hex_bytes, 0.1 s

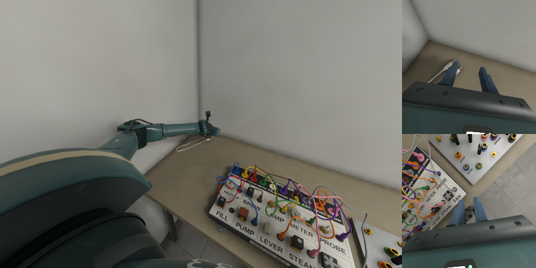R 381 353 9, 23 97 12, 44 1 -90, 22. L 76 456 689, 32 60 74, 91 2 -42, 48. Base. Head 40 34. Camera 540, 0 56 83, 100 0 0

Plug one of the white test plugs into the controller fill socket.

800800800800800800CD87C278383681D80F7D58FA800800800800800
